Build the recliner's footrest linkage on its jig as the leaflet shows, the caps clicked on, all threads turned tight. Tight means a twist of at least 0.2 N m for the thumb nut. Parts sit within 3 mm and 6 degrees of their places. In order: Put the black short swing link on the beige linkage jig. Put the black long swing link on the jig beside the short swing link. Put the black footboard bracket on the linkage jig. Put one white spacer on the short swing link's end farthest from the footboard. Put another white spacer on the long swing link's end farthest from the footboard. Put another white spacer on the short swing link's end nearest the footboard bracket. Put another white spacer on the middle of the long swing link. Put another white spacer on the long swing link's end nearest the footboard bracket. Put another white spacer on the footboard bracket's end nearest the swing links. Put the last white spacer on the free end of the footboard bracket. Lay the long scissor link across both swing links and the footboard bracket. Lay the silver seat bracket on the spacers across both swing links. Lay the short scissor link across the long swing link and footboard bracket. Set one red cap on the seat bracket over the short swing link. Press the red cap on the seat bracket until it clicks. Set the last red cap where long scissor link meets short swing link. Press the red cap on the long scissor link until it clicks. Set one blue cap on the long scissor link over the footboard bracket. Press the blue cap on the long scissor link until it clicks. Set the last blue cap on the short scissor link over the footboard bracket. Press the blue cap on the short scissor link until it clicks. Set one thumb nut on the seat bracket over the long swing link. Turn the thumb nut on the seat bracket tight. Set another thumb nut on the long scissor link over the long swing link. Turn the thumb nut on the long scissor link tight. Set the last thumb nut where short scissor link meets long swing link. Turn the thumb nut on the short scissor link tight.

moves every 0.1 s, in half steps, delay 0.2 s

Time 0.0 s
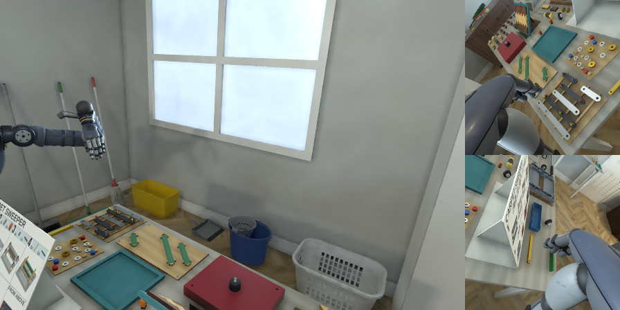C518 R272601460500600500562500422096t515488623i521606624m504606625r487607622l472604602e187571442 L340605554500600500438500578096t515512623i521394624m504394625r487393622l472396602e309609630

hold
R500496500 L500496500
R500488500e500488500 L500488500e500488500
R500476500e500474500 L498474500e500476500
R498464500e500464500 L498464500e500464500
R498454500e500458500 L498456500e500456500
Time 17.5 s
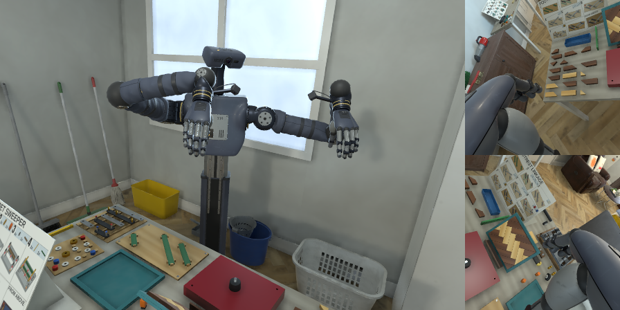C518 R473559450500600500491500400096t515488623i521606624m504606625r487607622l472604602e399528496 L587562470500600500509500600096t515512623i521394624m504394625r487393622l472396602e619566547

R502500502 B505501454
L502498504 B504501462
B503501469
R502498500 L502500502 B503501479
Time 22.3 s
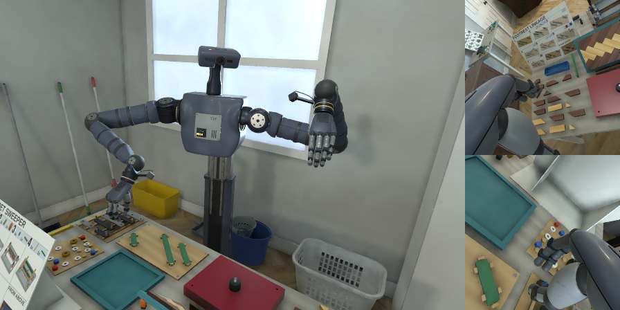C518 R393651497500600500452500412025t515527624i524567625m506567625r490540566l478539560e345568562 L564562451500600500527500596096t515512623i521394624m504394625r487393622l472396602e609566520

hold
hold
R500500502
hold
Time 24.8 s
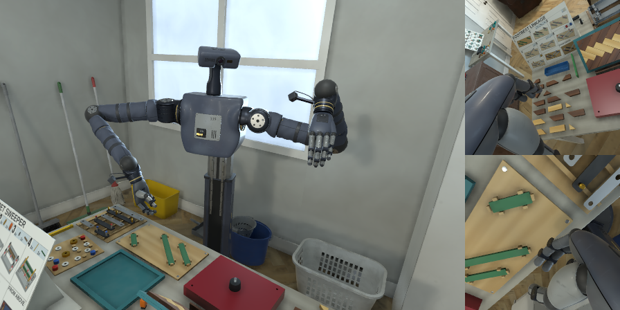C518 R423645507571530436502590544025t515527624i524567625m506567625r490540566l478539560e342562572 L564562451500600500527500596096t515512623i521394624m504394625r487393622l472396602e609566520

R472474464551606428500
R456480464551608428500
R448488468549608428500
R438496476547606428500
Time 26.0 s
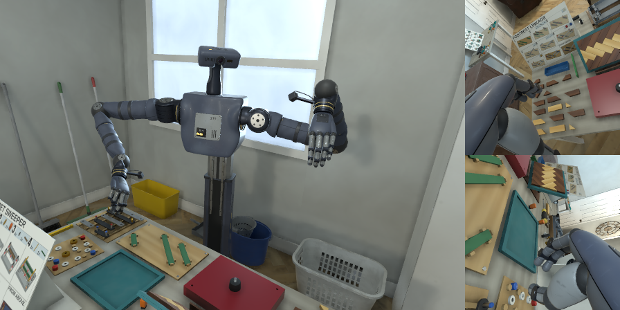C518 R382647500475591466542479412025t515527624i524567625m506567625r490540566l478539560e342560588 L564562451500600500527500596096t515512623i521394624m504394625r487393622l472396602e609567520

R452524542516574466500
R458520542514568472500
R464518540512558478500
R470514536510550482500
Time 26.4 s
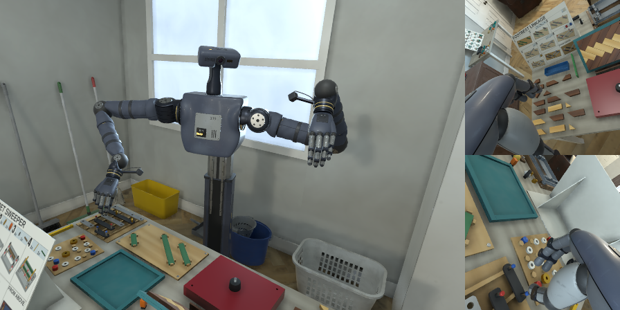C518 R372652509487598488488486402025t515527624i524567625m506567625r490540566l478539560e343559592 L564562451500600500527500596096t515512623i521394624m504394625r487393622l472396602e609567520

R478512532510542486500
R484510526508532490500
R490506518504522494500
R494504510502514496500
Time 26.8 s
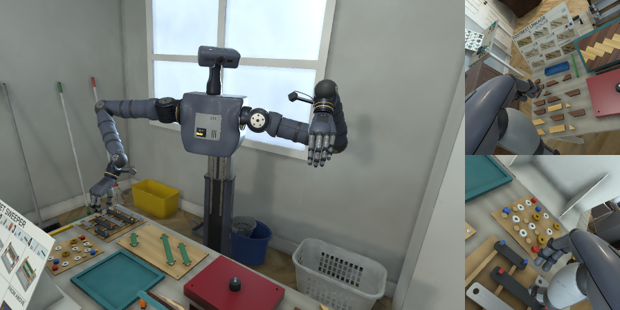C518 R366656518498600499450498413025t515527624i524567625m506567625r490540566l478539560e343559594 L564562451500600500527500596096t515512623i521394624m504394625r487393622l472396602e609567520

hold
hold
R500510500
R498522498
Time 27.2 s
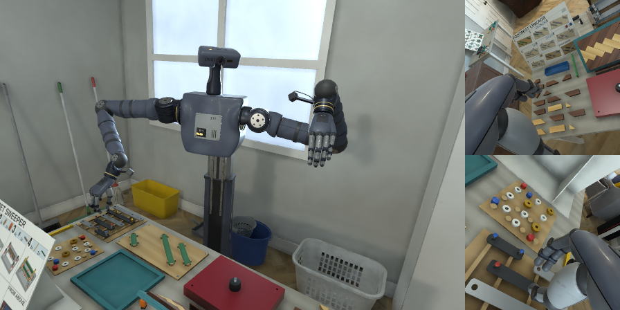C518 R365656519500600500445500417025t515527624i524567625m506567625r490540566l478539560e343559594 L564562451500600500527500596096t515512623i521394624m504394625r487393622l472396602e609566520

R498534496502498502500
R496540496e494512468
R498532498500498500500e498510472
R498518498
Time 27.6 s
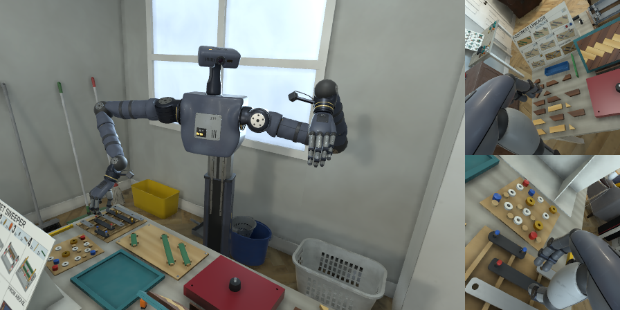C518 R365663519499600501446500416025t515527624i524567625m506567625r490540566l478539560e343562589 L564562451500600500527500596096t515512623i521394624m504394625r487393622l472396602e609567520

R500510500
hold
hold
hold
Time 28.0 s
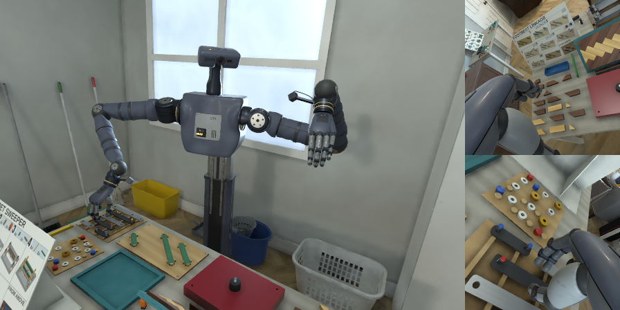C518 R365666518499600500446500416025t515527624i524567625m506567625r490540566l478539560e343562586 L564562451500600500527500596096t515512623i521394624m504394625r487393622l472396602e609566520

R500508500
R500520500
R500530500
R500532500
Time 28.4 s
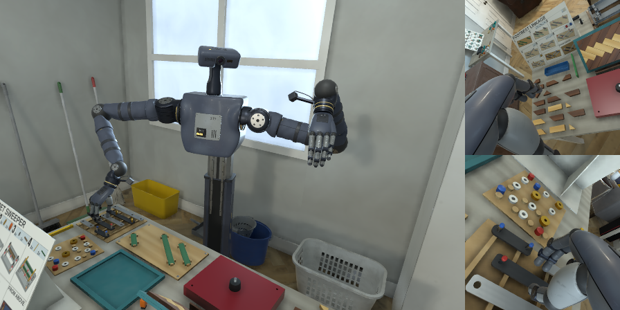C518 R365669518499600500446500416025t515527624i524567625m506567625r490540566l478539560e343563585 L564562451500600500527500596096t515512623i521394624m504394625r487393622l472396602e609567520

R500526500
R500518500
R498508500
hold
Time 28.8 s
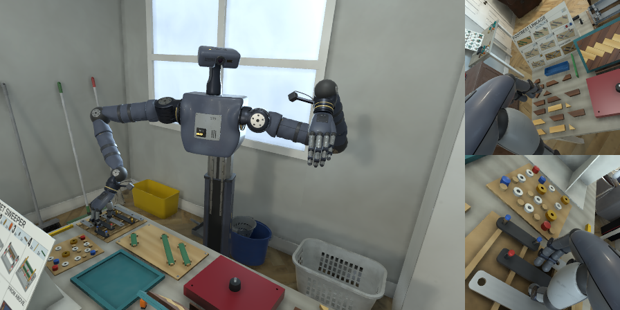C518 R365674518500600500446500416025t515527624i524567625m506567625r490540566l478539560e343566581 L564562451500600500527500596096t515512623i521394624m504394625r487393622l472396602e609567520

R500500502
Rt500505500i500497500m500496500
Ri500496500m500495500
R500500500t500505500m500495500
Rt500499500i500496501m500499500
